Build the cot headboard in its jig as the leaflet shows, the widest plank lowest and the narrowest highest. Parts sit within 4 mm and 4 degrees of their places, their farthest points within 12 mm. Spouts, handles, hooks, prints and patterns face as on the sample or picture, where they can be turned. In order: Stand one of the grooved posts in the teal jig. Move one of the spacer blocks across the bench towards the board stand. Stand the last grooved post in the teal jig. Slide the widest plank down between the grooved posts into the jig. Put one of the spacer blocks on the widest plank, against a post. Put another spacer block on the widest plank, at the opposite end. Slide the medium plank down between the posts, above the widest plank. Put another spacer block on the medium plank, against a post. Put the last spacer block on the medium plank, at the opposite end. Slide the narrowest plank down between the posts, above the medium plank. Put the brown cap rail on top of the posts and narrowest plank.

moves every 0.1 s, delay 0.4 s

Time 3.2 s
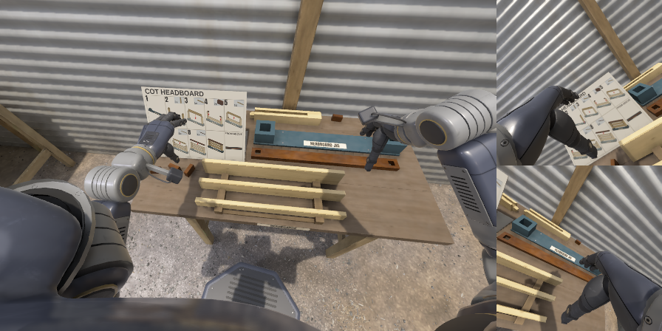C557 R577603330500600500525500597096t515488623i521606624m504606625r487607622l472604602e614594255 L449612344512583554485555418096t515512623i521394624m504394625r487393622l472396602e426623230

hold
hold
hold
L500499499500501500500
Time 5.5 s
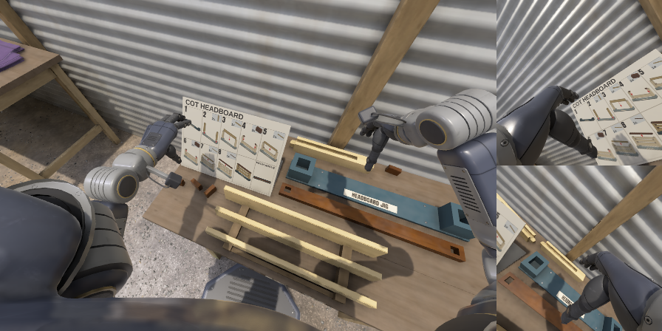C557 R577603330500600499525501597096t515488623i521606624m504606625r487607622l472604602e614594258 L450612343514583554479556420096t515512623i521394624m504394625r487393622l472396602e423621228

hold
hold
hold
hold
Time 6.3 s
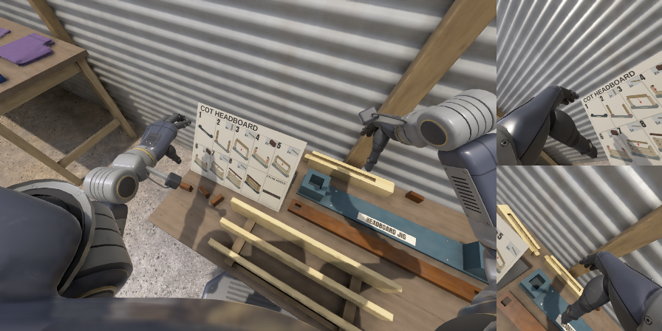C556 R577603330500600500525500597096t515488623i521606624m504606625r487607622l472604602e615594255 L451612344514583555479556420096t515512623i521394624m504394625r487393622l472396602e423621229

hold
R509507501499501498500t500506501i500494501m500493500r500493500l500495503
R519516504498502496500t500512501i500488501m500488500r500488500l500491505
R527524505498503495500t500512501i500487501m500488500r500488500l500491504
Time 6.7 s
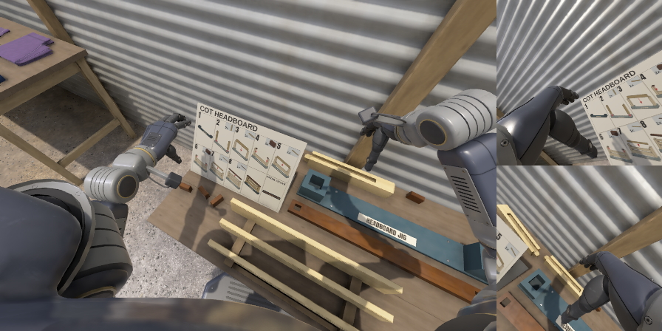C557 R577603330500600500525500597096t515488623i521606624m504606625r487607622l472604602e614594255 L451612344514583554479556420096t515512623i521394624m504394625r487393622l472396602e423621228

R533528506498503493500t500506501i500498500m500499500r500494500l501496502
R535532507498504492500t501524500i500489501m500494500r500495500l501497501e500506487
R534534509497504492500t500506500i500498500m500498500r500497500e500504491
R531537511497504491500t501524498i500487500m500491500e498505497
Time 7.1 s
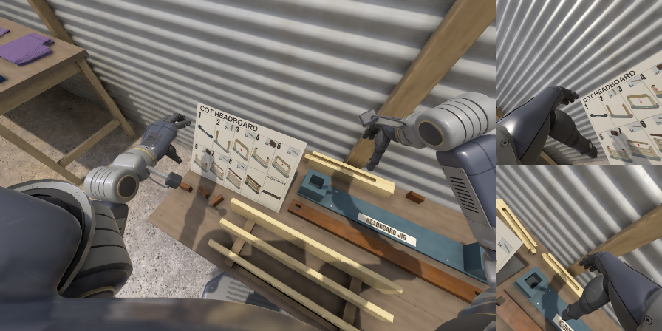C557 R581607331503600498526501597090t515494624i521598626m504600625r488600622l472600605e615595253 L451612344514583554479556420096t515512623i521394624m504394625r487393622l472396602e423621228

R527539514497505490500t499490499i500503499m500498500e495506503
R521541517497505490500l500499501e493506510
R515543519497504491500m500502500e490506516
R508545521497504491500e487506522
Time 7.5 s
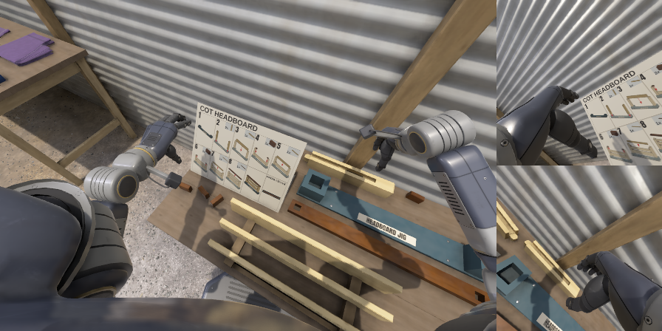C557 R597621335513599493532502595062t516513625i521588626m504592625r488591622l473593607e614598247 L451612344514583554479556420096t515512623i521394624m504394625r487393622l472396602e422621229

R501545523497505490500e483505529
R495544525497505490500e479505534
R490542525498504491500l500501500e475504536
R487536523499503493500
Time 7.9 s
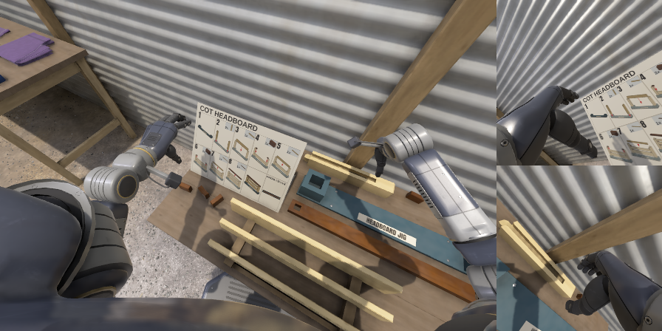C557 R608641343528595485539503592071t514504624i521590625m504590625r488591622l473592608e610601254 L451612344514583554479556420096t515512623i521394624m504394625r487393622l472396602e422621228

R487529519499503494500
R489521514499502496500
R492514509500501497500
R496506504
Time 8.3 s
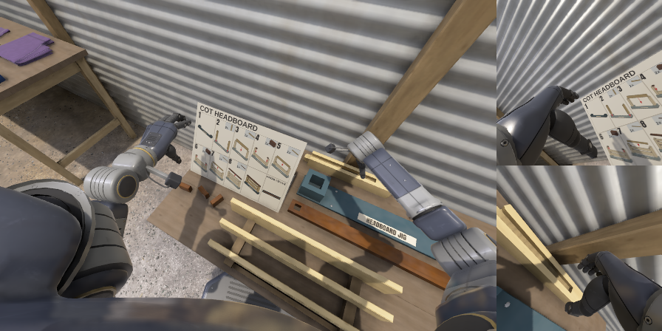C557 R607660353539589478546501589072t514503624i521590625m504590625r488591622l473593608e600602268 L451612344514583554479556420096t515512623i521394624m504394625r487393622l472396602e422621228

hold
hold
R499505502
R498511504499500501500
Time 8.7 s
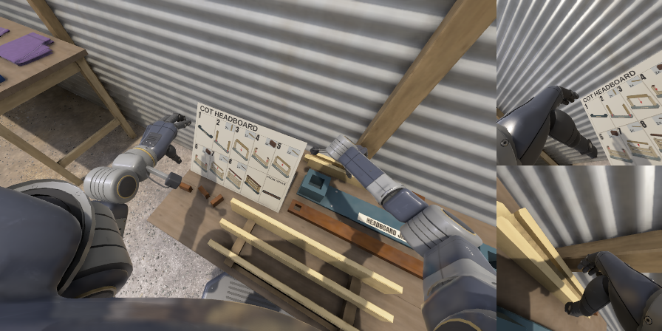C557 R603669358544586476548500588072t515503624i521590625m504589626r488591622l473592608e593603275 L451612344514583554479556420096t515512623i521394624m504394625r487393622l472396602e423621228

R498515503m500503499
R500517502t500505500i500496500m500497499r500496500l499496501
R502518501t500513500i500488500m500488500r500488500l499488501
R502517500i500488500r500488500l500489500
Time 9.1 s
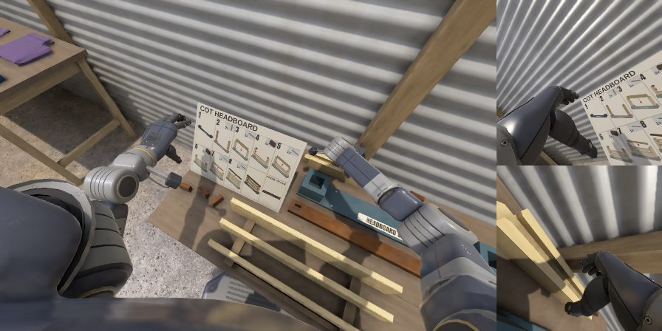C557 R603671359544587476548499588071t515503624i521590625m504588626r488591622l473592608e591603277 L451612344514583554479556420096t515512623i521394624m504394625r487393622l472396602e423621229

R501513498t500511500i500488500m500488500r500488500l500492499
R500508498t501498500i500488500m500488500r500488500l500491499
R500504499i500488500m500500499r500488500l500488500
Rt502521496i500493498m500496498r500498499l500497500
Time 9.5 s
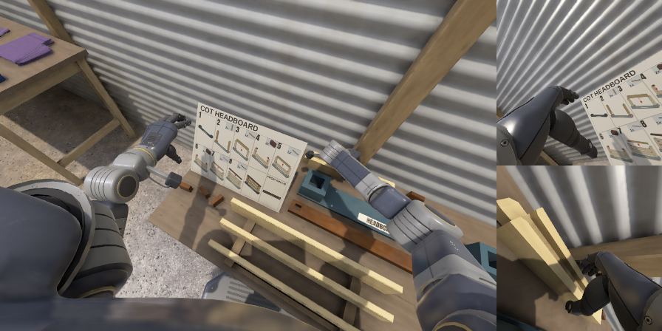C557 R602677360544587476548500588061t515508624i521585625m504583625r488586622l473586610e588604278 L451612344514583554479556420096t515512623i521394624m504394625r487393622l472396602e423621228

Rt504546487i499486496m501493497r500498499
Rt507560475i499478492m501486496r500498499
Rt506555477i499475492r501494499l500497500
R500498499t506555475i500470490m500481494l500495500
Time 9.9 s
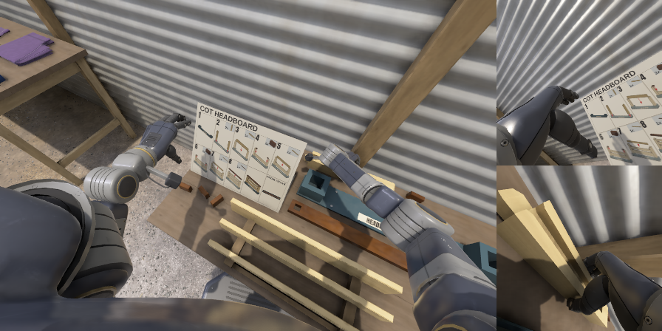C557 R602681360544587476548500588048t515510624i521571626m504573625r487571622l473570609e585605279 L451612344514583554479556420096t515512623i521394624m504394625r487393622l472396602e423621228

R500487499501501501500r501492498
R499473498502500503500l501496500e518494492
R496459497505500508500l501497500e527493484
R492452494507500512500m501480493l500499500e528497478
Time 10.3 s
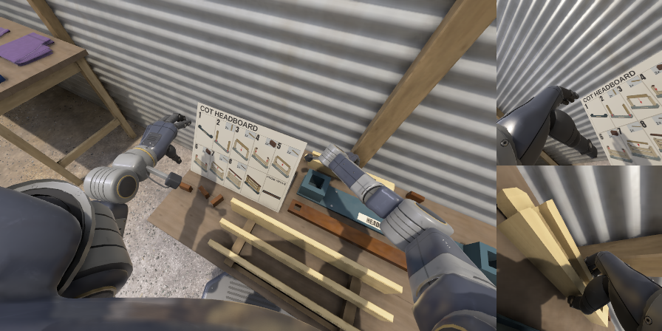C557 R602681360544587476548501588043t515516624i520575625m504575625r487575622l472572609e586605279 L451612344514583554479556420096t515512623i521394624m504394625r487393622l472396602e423621228

R490454492508500515500l500502500e524500476
R489459492509500516500e519502476
R488462492509501517500e515503477
R488463492509501517500l500498500e511503479
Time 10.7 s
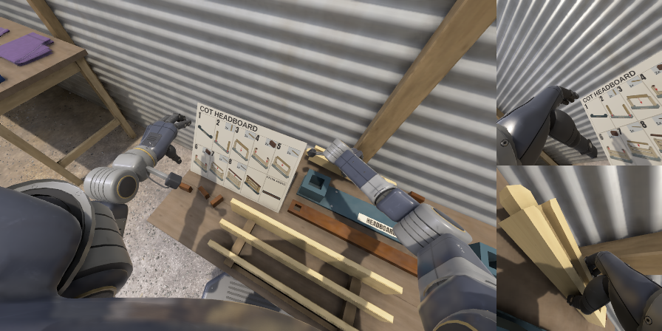C557 R600670359536591480548500588043t517516624i522574625m504574625r488574622l473567609e596604271 L451612343514583554479556420096t515512623i521394624m504394625r487393622l472396602e422621228

R489463492509500516500e509503480
R489463492509500516500e507504482
R488464492509500516500t504555474l500502500e504505483
R488464492509500517500e503505484
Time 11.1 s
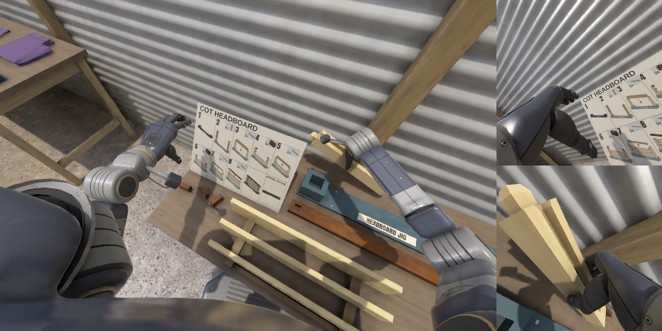C557 R595652356512599493548500587043t516516624i522574625m505574625r488574622l472569609e603605260 L450612344514583554479556420096t515512623i521394624m504394625r487393622l472396602e422621228

R488464492509500517500e502505486
R489465492509500516500t503555474l500499500e500505487
R489465492509500516500e499505488
R488465491509500517500e498506489
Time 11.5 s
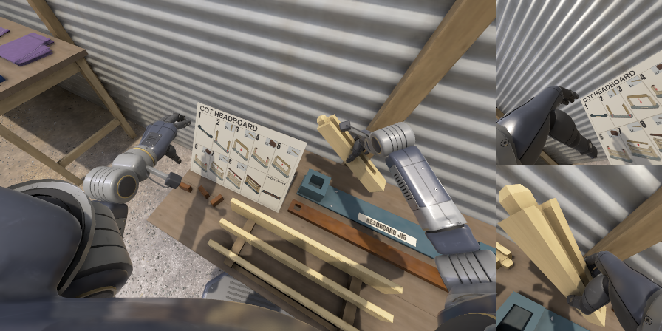C557 R589637354487599507548500588043t516516624i522574625m505574625r488574622l472568609e605607252 L451612344514583554479556420096t515512623i521394624m504394625r487393622l472396602e422621228

R488465491509500517500e497507490
R488466492509500516500e495507491
R486474491509500516500e491511489
R482483489509500517500
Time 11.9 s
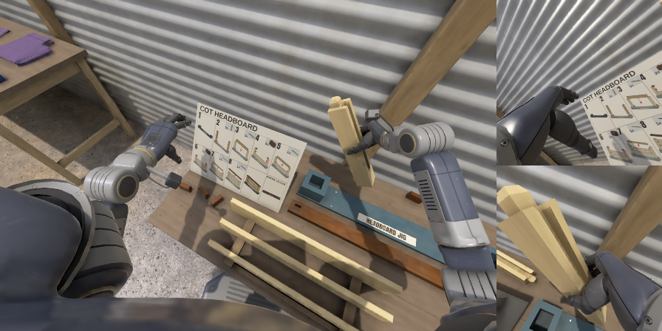C557 R583622351463591520548500588043t515516624i522574625m505574625r488575622l472568609e604610247 L451612344514583554479556420096t515512623i521394624m504394625r487393622l472396602e422621228

R478497487509500517500
R476510487509500516500l501500500
R479522488507500514500
R484527491506500511500
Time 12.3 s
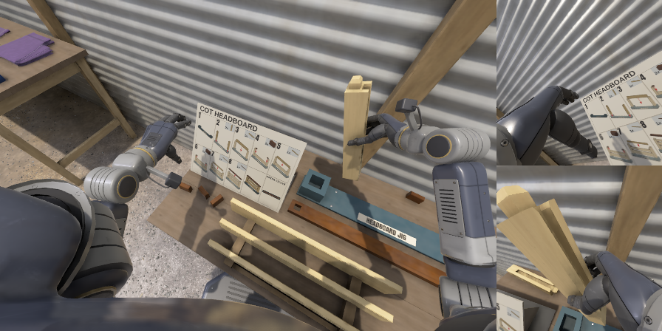C557 R576609348442575532548500587043t515516624i522574625m505574625r488575622l472568609e600616241 L451612344514583554479556420096t515512623i521394624m504394625r487393622l472396602e422621228

R491525495504500507500
R497518497502500504500t506555475l501498500
R499509498501500502500
R500502499
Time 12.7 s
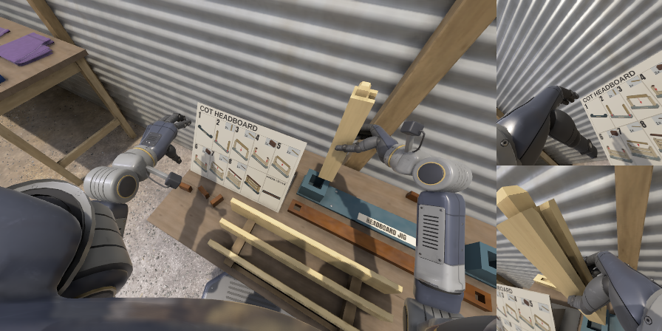C557 R567614343427555540549501587043t514516624i522574625m505574625r488575622l472569609e580628231 L451612344514583554479556420096t515512623i521394624m504394625r487393622l472396602e423621229

hold
Rl501500499
hold
hold
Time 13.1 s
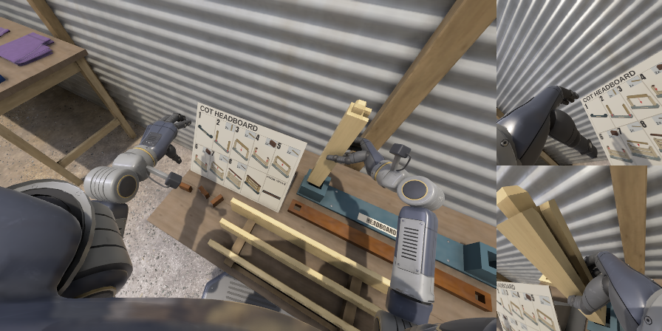C557 R565621343424549542549500587043t515516624i522574625m505574625r488575622l472568610e574630229 L451612344514583554479556420096t515512623i521394624m504394625r487393622l472396602e423621228

R500498498l501497500
R500498497
hold
hold
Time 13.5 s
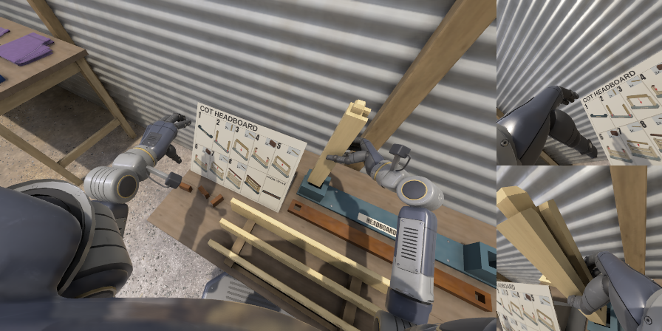C557 R565621343424550542549500587043t515516624i522574625m505574625r488575622l473569609e574630229 L451612344514583554479556420096t515512623i521394624m504394625r487393622l472396602e423621228

R499498499l501499500
hold
R500498499500500499500
R502499498499500497500
R502501497499500497500
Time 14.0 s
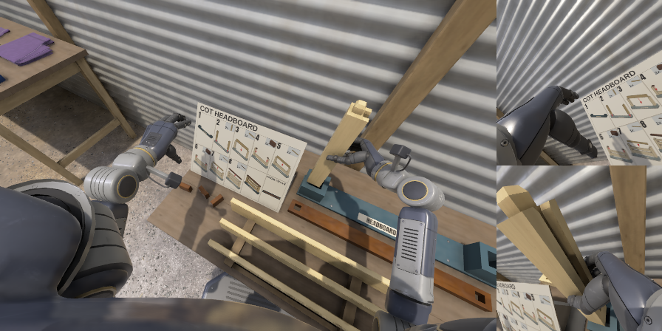C557 R565621342424550542549500587043t515516624i522574625m505574625r488575622l473568609e574630229 L451612344514583554479556420096t515512623i521394624m504394625r487393622l472396602e423621228

R501505498500499498500e501499498
R500510499e497501497
R500515499e491503496
R500520499e487503496
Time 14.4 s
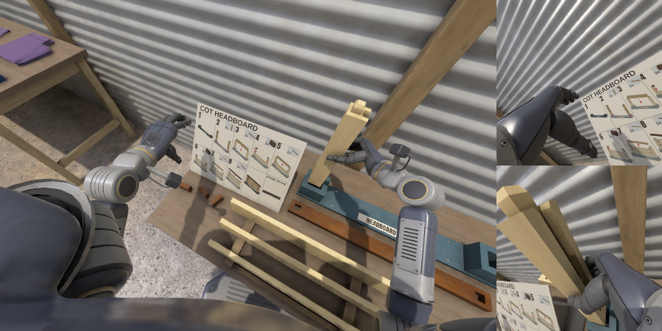C557 R565621342426552542549500587043t515516624i522574625m505574625r488575622l473568609e575630229 L451612344514583554479556420096t515512623i521394624m504394625r487393622l472396602e423621228

R500523499e486503496
R500523498e487503496
R500517499e491502497
R500512499e494501499
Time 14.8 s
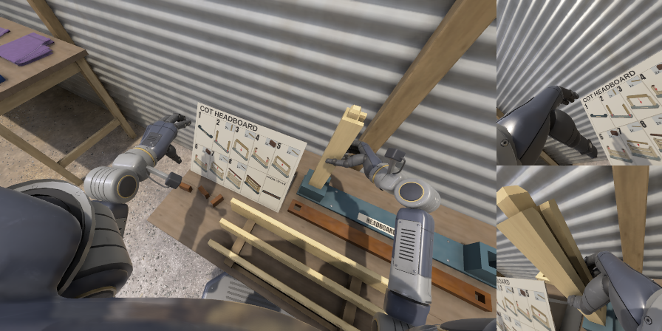C557 R565627342426553541548499588043t515516624i522574625m505574625r488575622l473568609e571631227 L451612344514583554479556420096t515512623i521394624m504394625r487393622l472396602e422621228

R500509499e496501499
R500505499e498501499
Rm500479492r501493499l501498500e500500499
hold
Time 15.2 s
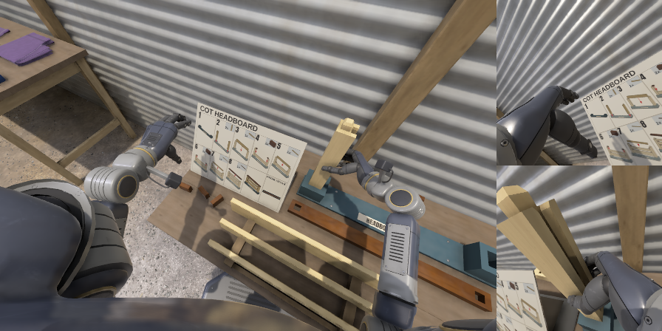C557 R565636342426553541548499588043t515516624i522574625m505574625r488575622l473568609e567631226 L451612344514583554479556420096t515512623i521394624m504394625r487393622l472396602e423621228

hold
hold
R499500499t502531492i498484496m500489496r500496499l500499500
Rt499500500i500499500m500499500r499500500l500501500
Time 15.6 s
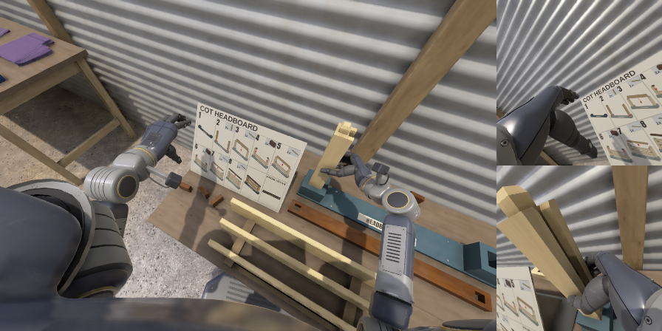C557 R566639342426553541548499588043t515516624i522574625m504574625r488575622l473568609e566632226 L451612344514583554479556420096t515512623i521394624m504394625r487393622l472396602e423621228

Rt500499500i500501500m500501500r500502500l500502500
Rt500498500i501503500m500503500r500503500l500504500
Rt500498499i501504500m500504500r501504500l500505500
Rt500493499i500507500m500507500r500507500l499511500
R500500499t500495500i499507500m500506500l499515500
Rt500499501i499502500m500502500r499502500l500511499
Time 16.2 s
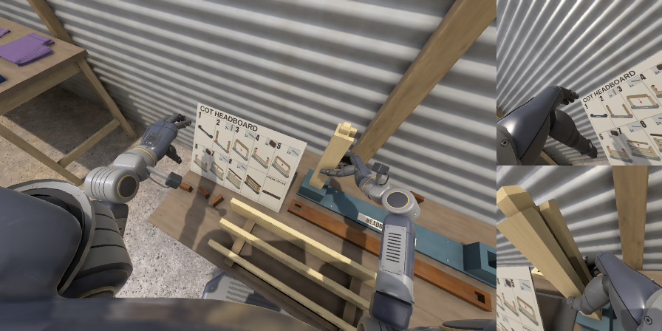C557 R565639342426553541548499588048t515513624i522577625m504577626r488577622l473570609e566632226 L451613344514583554479556420096t515512623i521394624m504394625r487393622l472396602e423621229

R505496497t500499501i499503500m500503500r499504500l501507499
R512491493t500499500
R519486488t500499500
R525481485
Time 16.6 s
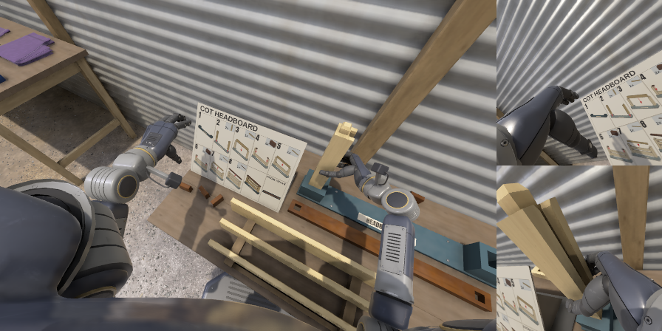C557 R565639342426553541548499588060t515508624i522583625m504583625r488583622l472584610e566632226 L451613344514583554479556420096t515512623i521394624m504394625r487393622l472396602e423621229

R526481485
R521485488
R513490492500500500500
R505495496
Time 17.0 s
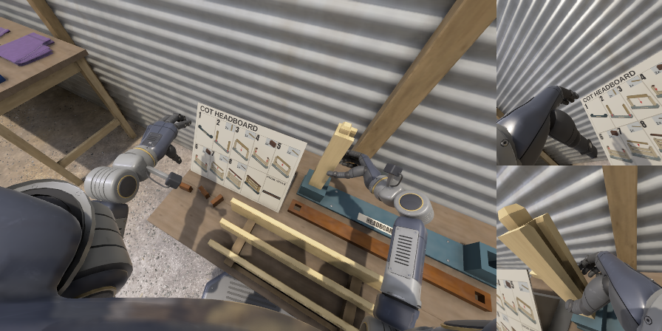C557 R572635339426553541548499588063t515507624i521585626m504585625r487586622l473588609e567631226 L451613344514583554479556420096t515512623i521394624m504394625r487393622l472396602e423621228

hold
hold
hold
hold
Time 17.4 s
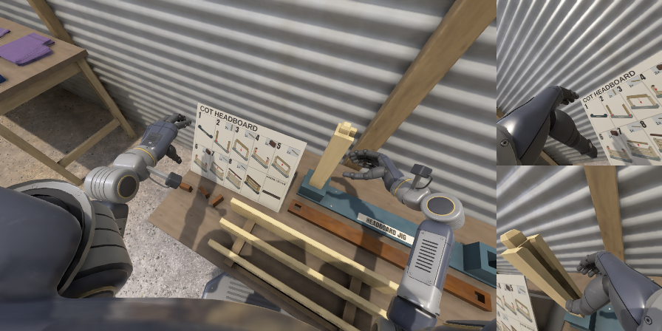C557 R579629335426553541548499588063t515507625i521586626m504585625r487586622l473588609e571630225 L451612344514583554479556420096t515512623i521394624m504394625r487393622l472396602e422621229

R500499499
Rl500500501
Rt500498500i500503500m500502500r500499500
Rt500492501i501510501m500507501r500484496l501492501
R500500499t500485499i502514500m501514500r501461478l504467495
Rt500484498i502513499m502517499r502459458l507452473
Rt500489498i501510498m502514499r503474456l505463454
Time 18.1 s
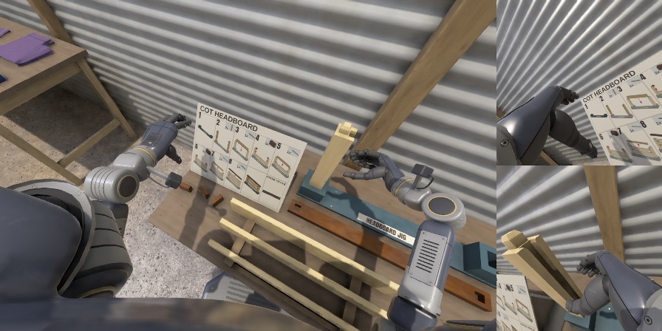C557 R579629335426553541548499588064t515507625i521586626m504586625r487586622l472589609e571630225 L451612344514583554479556420096t515512623i521394624m504394625r487393622l472396602e423621229

Rt500494499r502492471l503485461
Rl500500478
Rr500500497l500501494
Rr500500498l501500498
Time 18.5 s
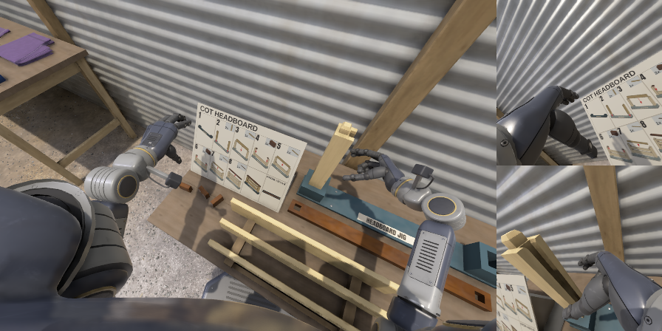C557 R579629335426553541548499588095t515491624i523602625m506602625r489543589l478544593e571630225 L451612344514583554479556420096t515512623i521394624m504394625r487393622l472396602e423621229

R502499498501500499500t500506501i500491501m500493500r500500496l500501498
R507500496502501495500t500512501i500485501m500488500e499500497
R512502494503502490500t500512501i500487500m500488500e496501496
R517503491504502486500t500513500i500489500m500488500
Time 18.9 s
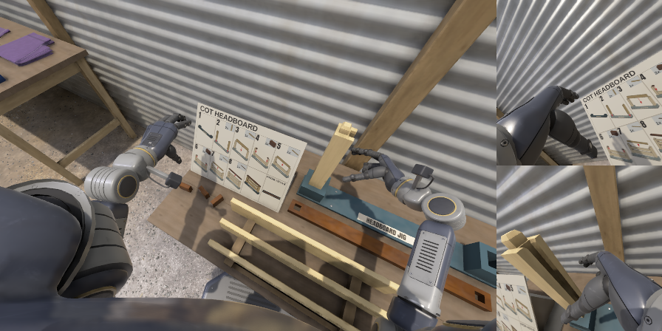C557 R579629335426553541548499588096t515488623i523606624m507607625r490540570l479538562e571630225 L451612344514583554479556420096t515512623i521394624m504394625r487393622l472396602e423621229

R520503490505502484500t500512500i500488500m500488500
R521503490506503483500t500513500i500488500m500488500
R522504490506503483500t500512500i500489500m500488500
R522504489506503483500t500509500i500495500m500493500
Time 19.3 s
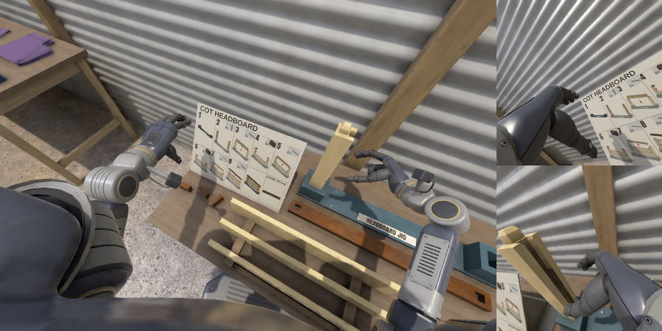C557 R585630333435561545549489586074t515502624i523589625m506592625r490540566l479539560e569631224 L451612344514583554479556420096t515512623i521394624m504394625r487393622l472396602e423621229

R522504489506502483500t500503500i500497500m500495500
R522504489505502483500t500502500m500496500
R523506489505503483500t500506499i500496499m500496499l500500499
R526508489503504483500t500501500i500499500m500499500l501500500
